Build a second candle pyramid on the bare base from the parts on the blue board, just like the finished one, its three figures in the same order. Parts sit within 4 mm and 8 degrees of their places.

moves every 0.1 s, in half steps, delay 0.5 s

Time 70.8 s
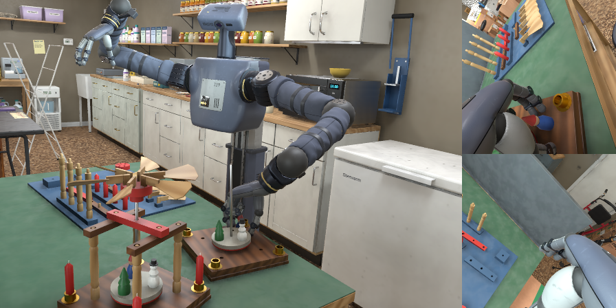C514 R383515603500600500436500424096t515488623i521606624m504606625r487607622l472604602e367507685 L512608485481597482582505442046t515488625i524427625m506428625r490459565l478460557e581540539

hold
hold
hold
L498506498
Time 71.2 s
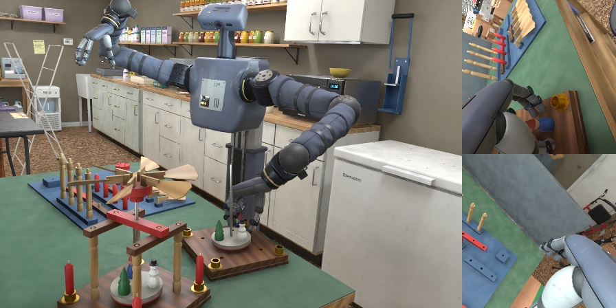C514 R383515603500600500436500424096t515488623i521606624m504606625r487607622l472604602e367507685 L512607486478593471579500439038t515480625i524427625m506427625r490460566l479461559e585538542

L498510498t499495500i500503501m500503501
L498508500i500504501m500504501
Lt500494500i500505500m500504500
Lt500495500i500507500m500506500
Lt500495500i500507500m500506500
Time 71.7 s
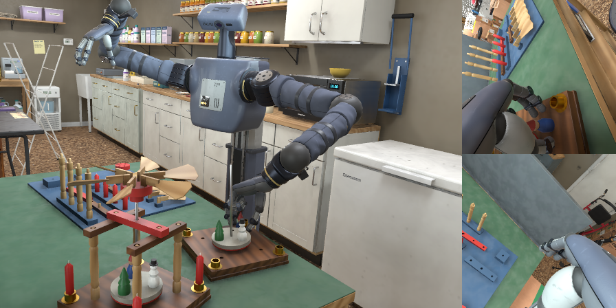C514 R383515603500600500436500424096t515488623i521606624m504606625r487607622l472604602e367507685 L512607487477593470579500439037t516479625i524427625m506427625r490460566l478461559e585538542

Lt500495500i500506500m500505500
Lt500495500i500508499m500506500
Lt500500499i500508499m500506500
Li500507500m500506500
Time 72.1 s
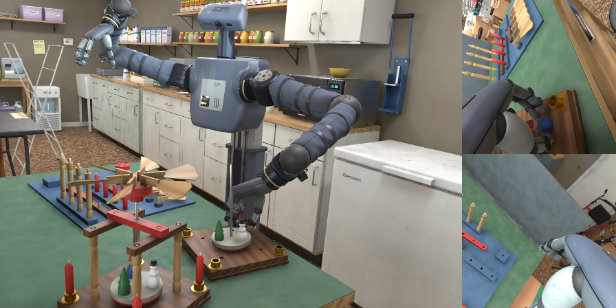C514 R383515604500600500436500424096t515488623i521606624m504606625r487607622l472604602e367507685 L512608486477593471579500439028t515474625i523431626m506431625r490460566l478461559e585538542

Lt500495499i500502499m500501499
Lt501489498i500502499m500501498r500500498l500500499
Lt501484497i499503498m500502498r500500497l501500497
Li499505498m500505497
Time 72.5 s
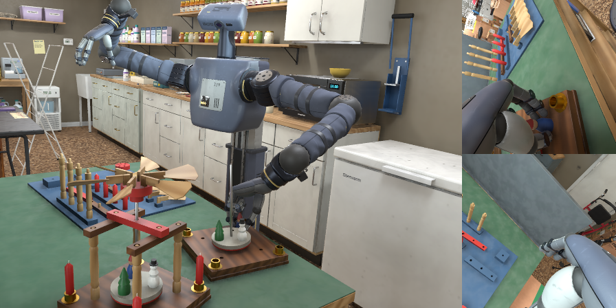C514 R383515603500600500436500424096t515488623i521606624m504606625r487607622l472604602e367507685 L512608486477593471579500439017t515470625i524438626m506438626r490460566l478461559e585538542

L502494500i499506498r500500497
L500482500r500500497l501500498
L498460500t502490497m499505498l500500498
L499444496t501492498i499505499m499504499r500500497l500500498
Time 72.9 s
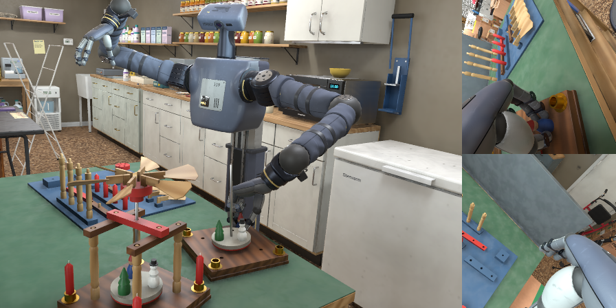C514 R383515603500600500436500424096t515488623i521606624m504606625r487607622l472604602e367507685 L512608486477593470579500439015t515469625i524439626m506439625r490460565l478461559e585538542

L494430480500502498500r500500497l500500498
L483430466503502496500l500499498e471496473
L475472454505502497500t501491497r500499498l500499498e452508463
L471518451505504497500i499505498r500499498e442524463
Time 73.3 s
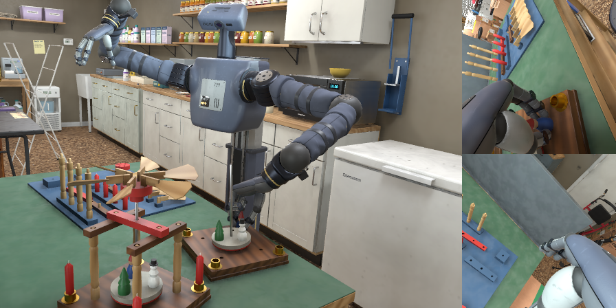C514 R383515603500600500436500424096t515488623i521606624m504606625r487607622l472604602e367507685 L512605486477593471579500439014t515468625i524439625m507439625r490460562l479461555e586537543

L482540470l500499499
L496534489r500499499l500499499
L502518500t501492498
Lr499499499
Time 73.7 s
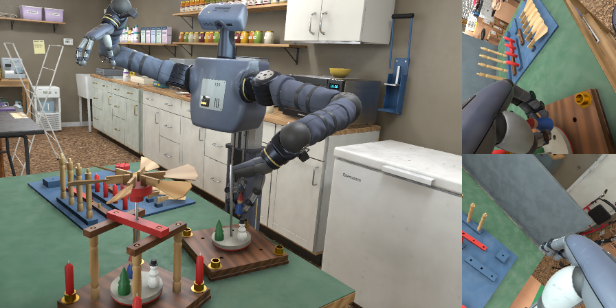C514 R383515603500600500436500424096t515488623i521606624m504606625r487607622l472604602e367507685 L510591481478593472578500438014t515468625i524439626m506439625r490460559l479460553e580536538

Lr499498499
hold
hold
L502500500
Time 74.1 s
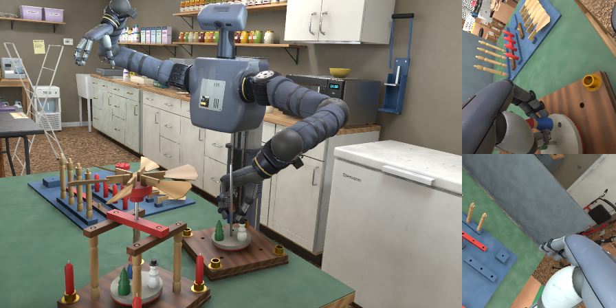C514 R383515603500600500436500424096t515488623i521606624m504606625r487607622l472604602e367507685 L507598475479594474577500437014t515468624i524438625m506439625r490459557l478459551e575540535

hold
L500500498503500496500
L498500498505500495500
L496502497505500495500
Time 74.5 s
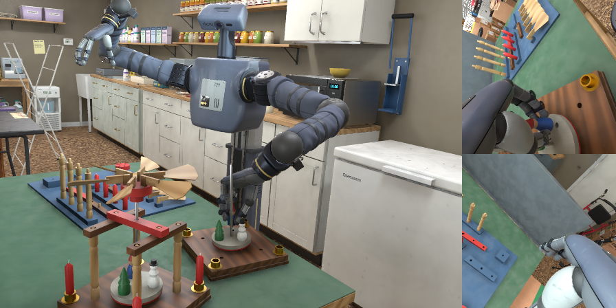C514 R383515603500600500436500424096t515488623i521606624m504606625r487607622l472604602e367507685 L506598476479594474577500437014t515468624i524439625m506439625r490457556l478458551e575540535

L498504500505500497500
L502506500
L502508500
L500508500
